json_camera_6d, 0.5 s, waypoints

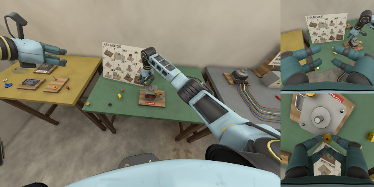R 44 -83 697, -1 61 79, -92 30 -24, 19, tips 19 -17 130, 19 18 131, -19 6 127, -19 -6 127. L -302 -152 375, 35 -24 90, 90 34 -26, 24, tips 19 20 109, 19 -20 109, -19 -20 109, -19 20 109. Base. Camera 1443, 0 -61 -79
{"right": {"position": [0.044, -0.083, 0.697], "rotation": [0.380, 0.736, -0.560, -0.925, 0.298, -0.237], "gripper": 0.019, "thumb": [0.019, -0.017, 0.130], "index": [0.019, 0.018, 0.131], "middle": [-0.019, 0.006, 0.127], "ring": [-0.019, -0.006, 0.127]}, "left": {"position": [-0.302, -0.152, 0.375], "rotation": [0.244, -0.909, -0.339, 0.904, 0.340, -0.260], "gripper": 0.024, "thumb": [0.019, 0.020, 0.109], "index": [0.019, -0.020, 0.109], "middle": [-0.019, -0.020, 0.109], "ring": [-0.019, 0.020, 0.109]}, "base": [0.000, 0.000, 0.000]}

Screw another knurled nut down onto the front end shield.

{"right": {"position": [0.057, -0.085, 0.697], "rotation": [-0.276, 0.763, -0.585, -0.961, -0.222, 0.163], "gripper": 0.006, "thumb": [0.019, -0.018, 0.130], "index": [0.019, 0.017, 0.131], "middle": [-0.019, 0.007, 0.128], "ring": [-0.019, -0.007, 0.128]}, "left": {"position": [-0.302, -0.152, 0.375], "rotation": [0.244, -0.909, -0.339, 0.904, 0.339, -0.261], "gripper": 0.024, "thumb": [0.019, 0.020, 0.109], "index": [0.019, -0.020, 0.109], "middle": [-0.019, -0.020, 0.109], "ring": [-0.019, 0.021, 0.109]}, "base": [0.000, 0.000, 0.000]}
